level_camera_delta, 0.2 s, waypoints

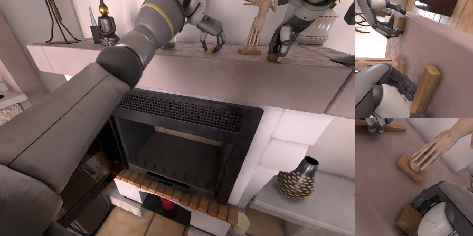R 292 85 451, 0 100 1, 17 -1 99, 41, tips 13 12 105, 17 66 105, 3 66 105, -11 66 102, -23 69 92. L 130 83 594, 20 83 52, -94 1 35, 27, tips 13 -19 104, 17 -57 105, 4 -59 105, -10 -61 102, -23 -62 92. Camera 1522, 0 56 83, 100 0 0

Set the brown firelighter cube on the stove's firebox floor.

R501499502499500500490t500505500i500495500m500495500r500495500l500496500 L502501502500500501492t500495500i500503500m500505500r500505500l500505500
